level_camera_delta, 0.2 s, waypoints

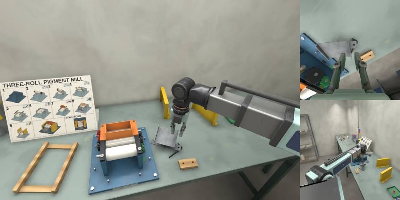R 132 532 501, 1 100 0, 92 -1 -39, 26. Base. Camera 648, 1 58 81, 100 -1 0

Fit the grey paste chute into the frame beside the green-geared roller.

R500515501498493497500 B500500500
